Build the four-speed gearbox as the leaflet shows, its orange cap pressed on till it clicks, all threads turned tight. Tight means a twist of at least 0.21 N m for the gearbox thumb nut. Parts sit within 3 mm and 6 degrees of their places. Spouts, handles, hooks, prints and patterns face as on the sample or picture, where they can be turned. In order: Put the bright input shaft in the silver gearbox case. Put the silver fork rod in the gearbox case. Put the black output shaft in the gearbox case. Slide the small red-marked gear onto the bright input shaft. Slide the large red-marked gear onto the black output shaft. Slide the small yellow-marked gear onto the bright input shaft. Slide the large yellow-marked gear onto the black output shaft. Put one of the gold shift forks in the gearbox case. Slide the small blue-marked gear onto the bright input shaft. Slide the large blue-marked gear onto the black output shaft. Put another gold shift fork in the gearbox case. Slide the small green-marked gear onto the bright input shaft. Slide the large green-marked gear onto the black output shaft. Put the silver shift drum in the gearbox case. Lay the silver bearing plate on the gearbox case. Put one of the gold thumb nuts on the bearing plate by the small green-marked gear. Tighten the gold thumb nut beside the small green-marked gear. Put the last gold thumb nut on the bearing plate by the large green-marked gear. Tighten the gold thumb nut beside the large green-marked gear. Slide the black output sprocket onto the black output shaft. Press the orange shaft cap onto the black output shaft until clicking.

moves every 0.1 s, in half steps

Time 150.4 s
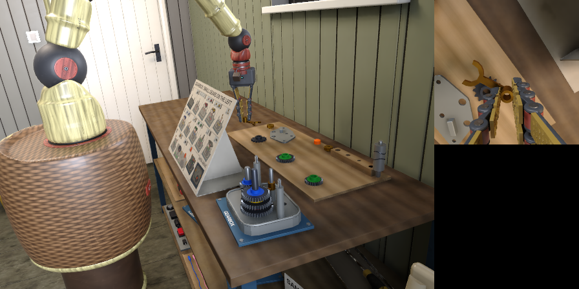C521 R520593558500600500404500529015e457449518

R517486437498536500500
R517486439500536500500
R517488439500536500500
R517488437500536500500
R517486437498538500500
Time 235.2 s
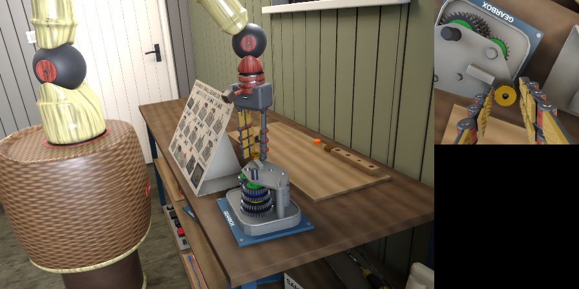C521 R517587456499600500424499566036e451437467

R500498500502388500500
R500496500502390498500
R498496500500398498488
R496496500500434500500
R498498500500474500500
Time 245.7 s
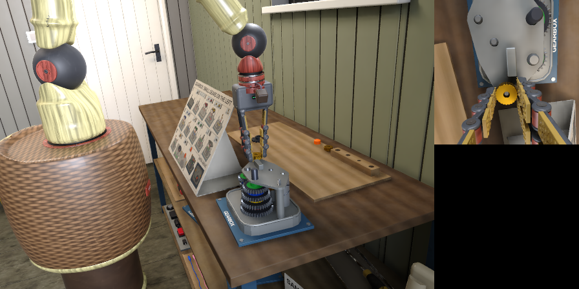C521 R517587456499600500402499479028e451436467

R498498498500506500500
R498498498500546500495
R498498500500588500500
R498498500500608500500
R498498500500610500500
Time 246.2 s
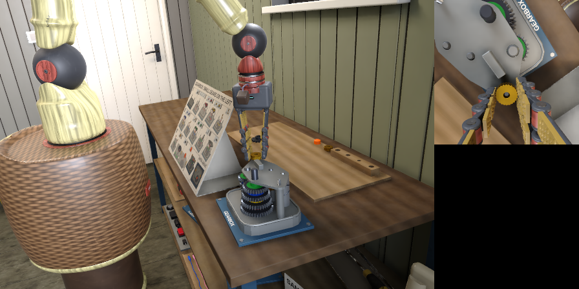C521 R518587456499600500409499542027e451436467

R496498500500610502500
R496498500500604502510
R496498500500566500509
R496498500500518500500
R496498500500460500500
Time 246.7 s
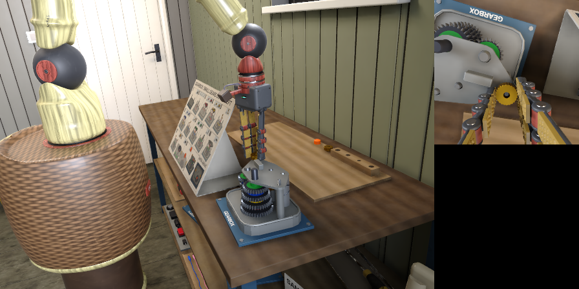C521 R517587456499600500445499583028e451436467

R496498500500412500500
R498496500500392500500
R500496500500390500500
R500496500502390500500
R498496500502396500488
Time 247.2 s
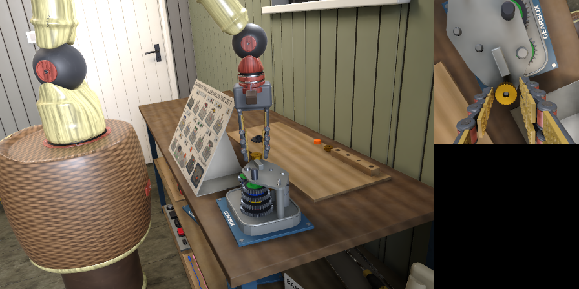C521 R517587457499600501400499500035e451436467

R498496498500434500500
R498496498500474500500
R496498498500494500500
R496498500500506500500
R496498500500546500495
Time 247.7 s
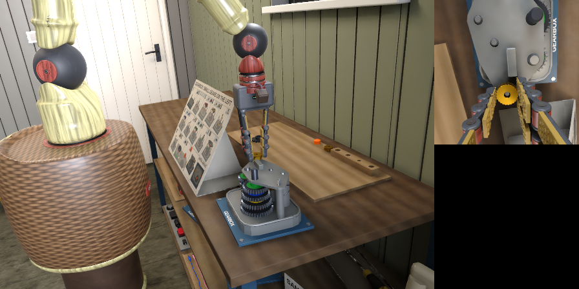C521 R518587456499600501401499484028e451436467

R496498500500590500500
R496498500500610500500
R496498500500612500500
R496498500500614502500
R496498500500606502510
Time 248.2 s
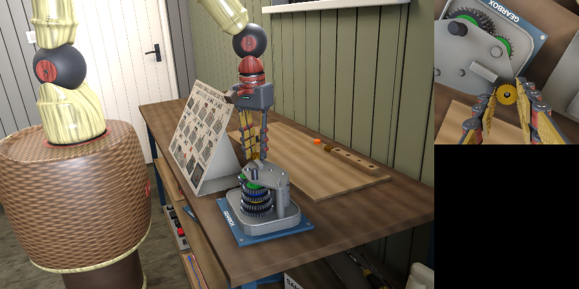C521 R518587456499600501433499574027e451436467

R496498500500568500508
R496498502500520500500
R496498502500460500500
R496498502500414500500
R496496500500394500500
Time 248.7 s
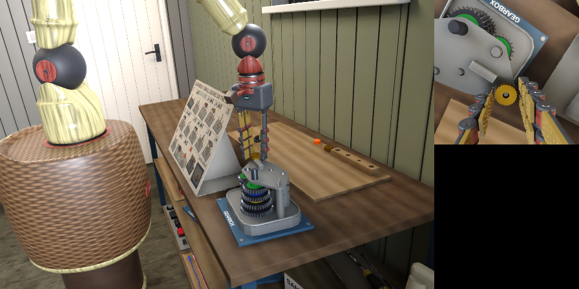C521 R517587456499600500418499557036e451436467

R498496500500390500500
R498496500500388500500
R498498500500396500488
R498496498500434500500
R498496498500476500500
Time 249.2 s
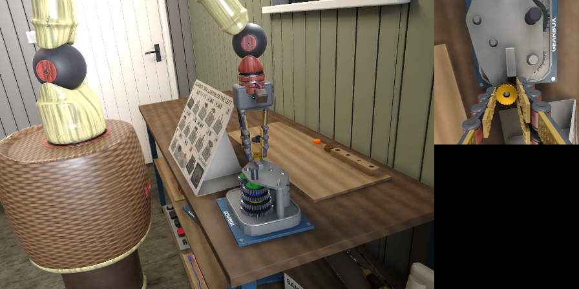C521 R517587456499600500402499480027e451436467

R498496500500496500500
R498496500500506500500
R498496500500546500495
R498496500500588500500
R498496498500608500500
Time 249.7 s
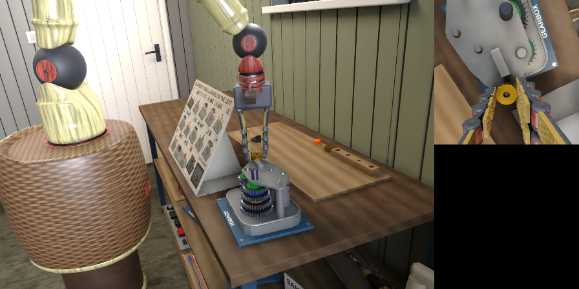C521 R518587456499600500403499522027e451436467

R496496498500610500500
R496496500500610500500
R496496500500604500510
R496496500500566500509
R496496500500518500500
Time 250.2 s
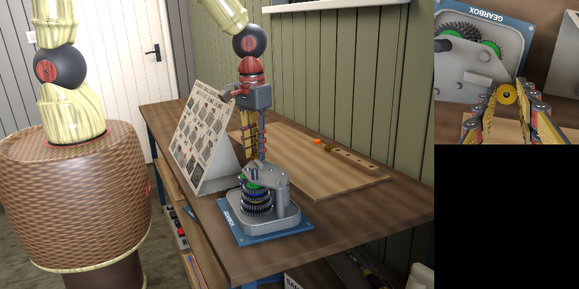C521 R518587456499600500449499586027e451436467

R496496500500460500500
R498496500500412500500
R498498500500392500500
R498498498500390500500
R498498498500390500500
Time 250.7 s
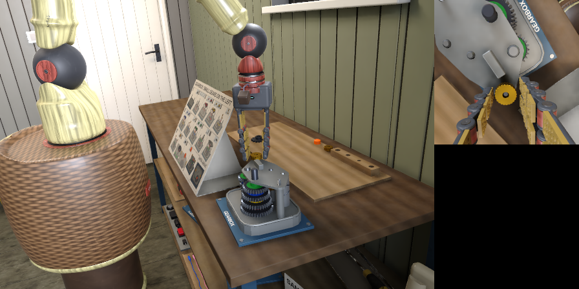C521 R517587456499600500402499520036e451436467

R498496500500396500488
R498496500502434498500
R500496500502476498500
R496498498500494500500
R496498500500504500500
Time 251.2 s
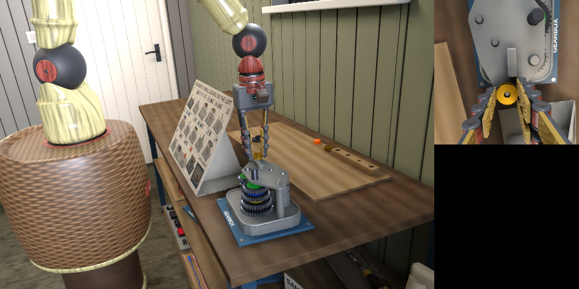C521 R518587456499600501402500479028e451436467

R496498500500534500495
R496498500500566502500
R496498500500582502500
R496498500500586502500
R496498500500586502500
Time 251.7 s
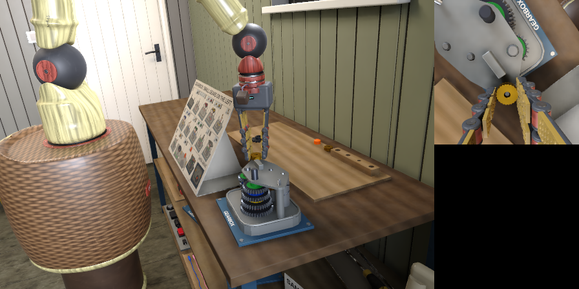C521 R518587456500600500409499542027e451436467

R496498500500584502500
R496498500500584502500
R496498500500580502500
R496498500500550500500
R496498502500518500500
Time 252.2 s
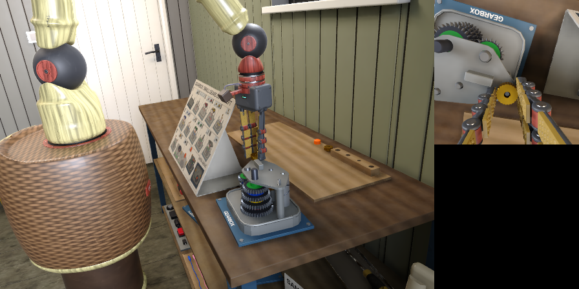C521 R518587456500600500449500586027e451436467

hold
hold
R496498502500500500510
R496498502500492500508
R496498500500454500500
R496496500502412500500
